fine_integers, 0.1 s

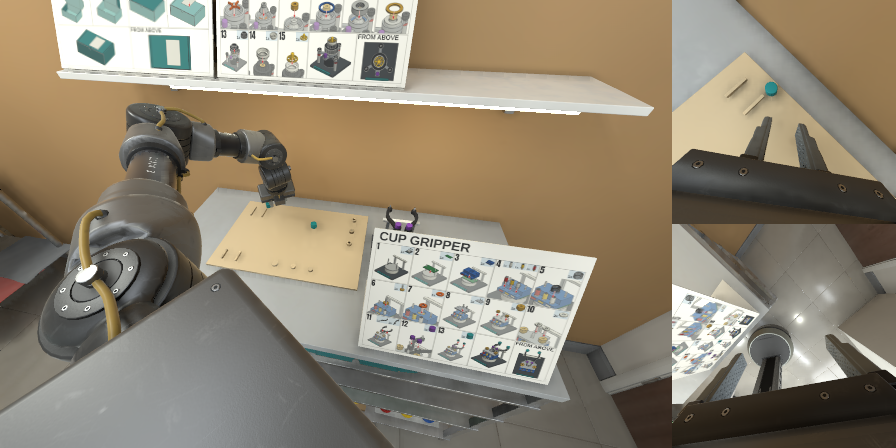R 528 -288 376, 0 0 -100, 0 -100 0, 110. L 471 691 71, 21 45 -87, 90 -43 0, 34. Base. Head 44 44. Camera 109 57 638, 52 49 -70, 69 -73 0
52781,-28803,37617,31414,-8,-10,11000,47121,69052,7131,-23651,-14950,-6176,3398,0,0,0,7594,7691

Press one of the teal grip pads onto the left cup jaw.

52818,-28841,37583,31414,-9,-13,11000,47207,73762,6090,-23738,-14585,-6554,3398,4,3,-1,7591,7690
